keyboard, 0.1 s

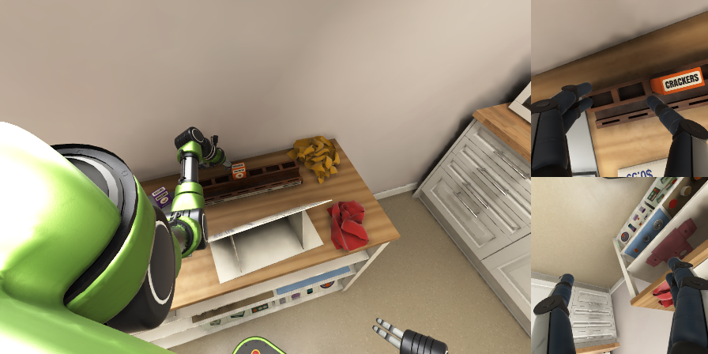R 383 853 82, 3 93 36, -84 -18 52, 126, tips 0 -75 146, 12 74 147, -12 74 147. L -207 824 696, -12 92 36, 98 16 -8, 75, tips 0 47 145, 12 -46 147, -12 -45 147. Base. Head 32 52. Camera 975, 0 79 61, 100 0 0

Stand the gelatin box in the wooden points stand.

L> a18 f1 s5 k1 e8 j2
